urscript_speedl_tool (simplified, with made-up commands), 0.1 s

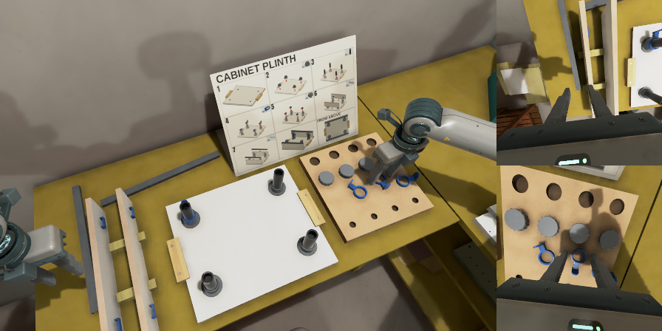R 385 777 457, 0 100 0, 91 0 41, 58. L -392 649 151, 0 100 0, 93 0 38, 44. Base. Camera 817, -1 84 54, 100 1 0

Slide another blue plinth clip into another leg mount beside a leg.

right: speedl(in_tool([0.000, 0.000, 0.000, 0.00, 0.00, 0.00]), a=5)
right: rq_move(140)
left: speedl(in_tool([0.000, 0.000, 0.000, 0.00, 0.00, 0.00]), a=5)
left: rq_move(167)
set_base([0.000, 0.000, 0.00])
